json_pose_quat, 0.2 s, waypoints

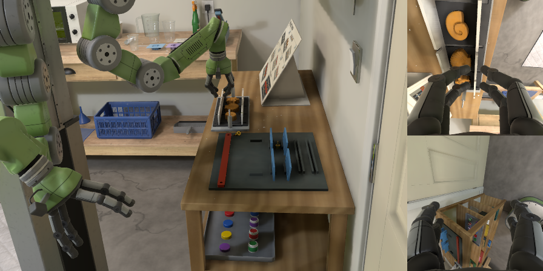R 334 -312 129, 56 22 -80, -73 -32 -60, 126, tips 18 -74 147, 18 74 147, -18 74 147, -18 -74 147. L 244 584 96, -8 25 -96, -95 -31 -1, 17, tips 18 17 146, 18 -17 146, -18 -17 146, -18 17 147. Base. Camera 826 -863 640, -38 82 -42, 92 39 -6
{"right": {"position": [0.334, -0.312, 0.129], "rotation": [0.258, -0.792, 0.522, -0.184], "gripper": 0.126, "thumb": [0.018, -0.074, 0.147], "index": [0.018, 0.074, 0.147], "middle": [-0.018, 0.074, 0.147], "ring": [-0.018, -0.074, 0.147]}, "left": {"position": [0.244, 0.584, 0.096], "rotation": [0.081, -0.803, 0.580, 0.107], "gripper": 0.017, "thumb": [0.018, 0.017, 0.146], "index": [0.018, -0.017, 0.146], "middle": [-0.018, -0.017, 0.146], "ring": [-0.018, 0.017, 0.147]}, "base": [0.000, 0.000, 0.000]}

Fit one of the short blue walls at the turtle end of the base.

{"left": {"position": [0.279, 0.552, 0.115], "rotation": [0.068, -0.808, 0.582, 0.071], "gripper": 0.018, "middle": [-0.018, -0.018, 0.146]}}
